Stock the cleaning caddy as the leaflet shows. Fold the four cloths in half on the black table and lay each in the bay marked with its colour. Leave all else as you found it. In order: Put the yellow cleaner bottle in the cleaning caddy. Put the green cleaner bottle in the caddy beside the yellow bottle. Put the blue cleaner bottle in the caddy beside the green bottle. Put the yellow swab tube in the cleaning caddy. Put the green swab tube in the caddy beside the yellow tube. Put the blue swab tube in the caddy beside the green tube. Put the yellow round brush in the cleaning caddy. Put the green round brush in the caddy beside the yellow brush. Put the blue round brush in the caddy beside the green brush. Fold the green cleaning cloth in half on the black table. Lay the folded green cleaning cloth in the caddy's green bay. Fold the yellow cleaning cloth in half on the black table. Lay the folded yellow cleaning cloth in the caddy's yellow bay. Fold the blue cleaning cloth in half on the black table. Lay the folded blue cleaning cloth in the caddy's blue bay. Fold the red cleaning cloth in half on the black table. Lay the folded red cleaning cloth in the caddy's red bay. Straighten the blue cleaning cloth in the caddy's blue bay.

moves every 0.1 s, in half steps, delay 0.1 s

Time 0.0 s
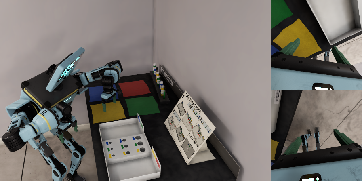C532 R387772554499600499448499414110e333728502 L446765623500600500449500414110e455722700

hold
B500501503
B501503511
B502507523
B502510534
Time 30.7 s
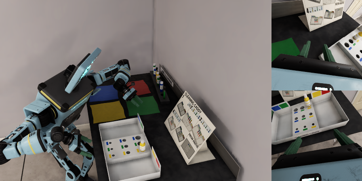C532 R427768522576564513517500401110e313745495 L503767635572557460452500413043e468736734

L558496582500480500500
L552496584500480500500
L545500588500480500500
L533504592500482500500
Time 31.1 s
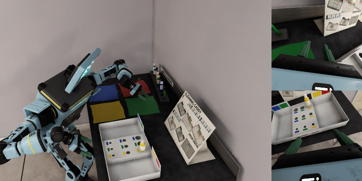C532 R427768522576564513517500401110e313745495 L516766653577558472465500406043e459741744

L519506594500484500500
L511508598500484500500
L507510600500484500500
Re500498500 L505512600500484500500e432534538
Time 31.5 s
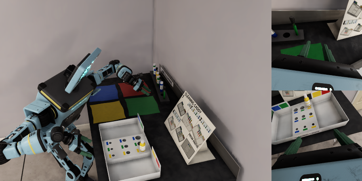C532 R427768522576564513517500401110e313745495 L521767674580558482478500403043e447747754

L505510600500484500500e434538530
L505510598500486500500
L505512598502486500500
L505512600502484500500
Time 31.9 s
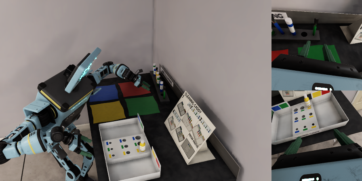C532 R427767522576564513517500401110e312745495 L522769696581557491489500401043e431754762

L505510600500484500500e446522512
L503510598500484500500e446520512
L505510600500486500500e450520508
L505510600500486500500e454518506
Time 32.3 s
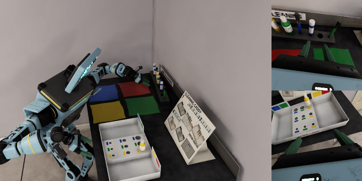C532 R427768522575564513517500401110e313745495 L522772718582557501501500400043e419758765

L505512598500484500500e462514504
L507514594500484500500e472510502
L513514586500486500500e482502502
L524522566500490500500e500500500
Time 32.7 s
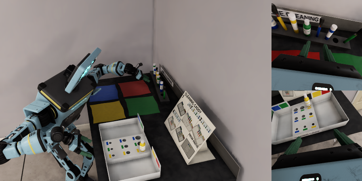C532 R427768522575564513517500401110e313745495 L524774739581557509512500401043e410762765

L536530544
L546536526502498500500
L548536514
L540526506
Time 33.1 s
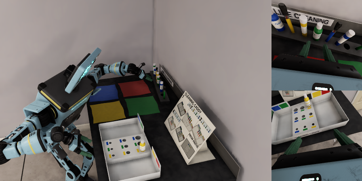C532 R427767522576564513517500401110e313745495 L529780750581558513516500401043e413761765

L524518502
L510510500
hold
hold
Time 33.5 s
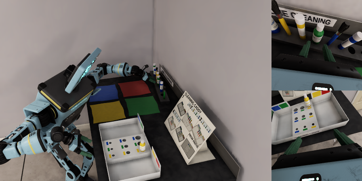C532 R427768522575564513517500401110e313745495 L537785752581558514517501401043e418759765

L508500502
L516500504
L528502504498500498500e524502494
L536504506
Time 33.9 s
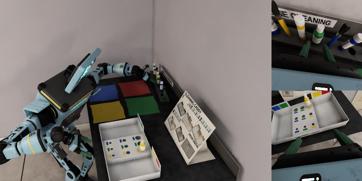C532 R427768522575564513517500401110e313745495 L539785752581558514517501401043e419758765

L540502506
L538502506
L530502506500498500500
L520502504
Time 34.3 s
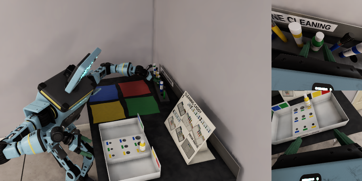C532 R427768522575564513517500401110e313745495 L546786753581557513517500401043e427757763

hold
L502500500
hold
hold
L500500500500500500460
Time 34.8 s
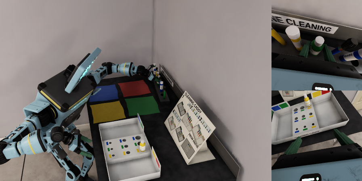C532 R427768522575564513517500401110e313745495 L550786754581557514517500402043e429756762

L500500500500500500460
L500500500500500500463
hold
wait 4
L500496500
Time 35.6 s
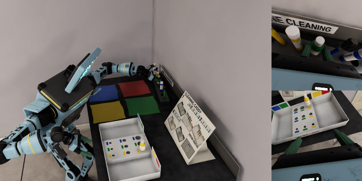C532 R427768522575564513517500401110e313745495 L550786754581557514517500402035e429756762

L500492500
L500484500
L500478500
L500476498
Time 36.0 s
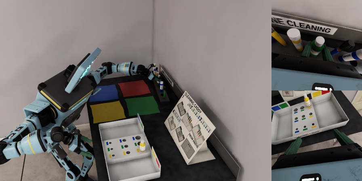C532 R427768522575564513517500401110e313745495 L550784754581557514518500402035e429755762

L500474498
L500470500
L498466500e500502500
L492460500e498506500
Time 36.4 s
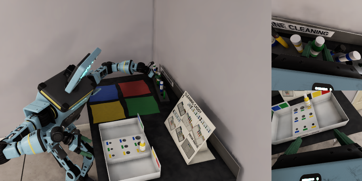C532 R427768522575564513517500401110e313745495 L550778754581557514517500402035e429755762

L484454498e492506502
L466454494e478510506
L448458490
L442460476500502500500
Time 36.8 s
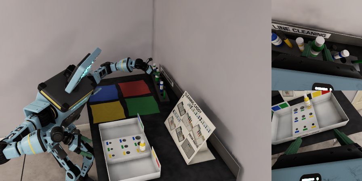C532 R427768522575564513517500401110e313745495 L544768753581557514518500402035e427756763

L448468458500506500500
L462478434500510500500e490504502
L475486414500514500500e506502498
L483488400500516500500e518494496
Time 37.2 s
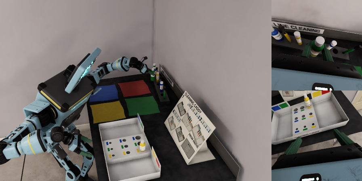C532 R427768522575564513517500401110e313745495 L534762742582557510512500401035e422758764

L487490396500518500500e524490494
L487492396500518500500e530484492
L487490396500516500500e536482490
L485494396500516502500e542484486
